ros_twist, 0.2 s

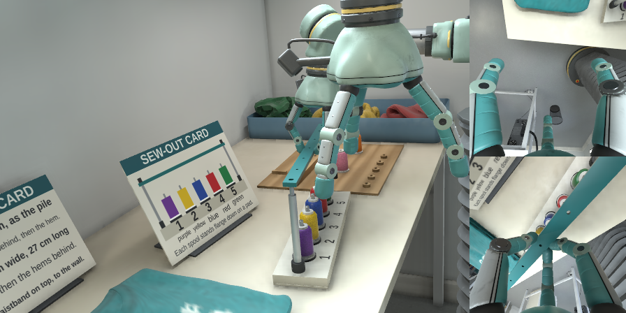R 497 -155 201, 15 0 -99, -93 34 -14, 17, tips 0 -27 147, 5 8 144, -11 6 143. L 554 319 321, 0 0 -100, 0 -100 0, 142, tips 0 82 147, 71 -41 147, -71 -41 147. Camera 753 822 506, -9 -95 -29, -99 12 -11

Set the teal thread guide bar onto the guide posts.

right_twist: {linear: {x: 0.001, y: -0.001, z: -0.009}, angular: {x: 0.00, y: -0.02, z: 0.00}}
right_gripper: {position: 0.002}
right_thumb: {thumb_x: 0.000, thumb_y: 0.000, thumb_z: 0.000}
right_index: {index_x: 0.000, index_y: 0.000, index_z: 0.000}
right_middle: {middle_x: 0.000, middle_y: 0.000, middle_z: 0.000}
left_twist: {linear: {x: 0.000, y: 0.000, z: 0.000}, angular: {x: 0.00, y: 0.00, z: 0.00}}
left_gripper: {position: 0.142}
left_thumb: {thumb_x: 0.000, thumb_y: 0.000, thumb_z: 0.000}
left_index: {index_x: 0.000, index_y: 0.000, index_z: 0.000}
left_middle: {middle_x: 0.000, middle_y: 0.000, middle_z: 0.000}
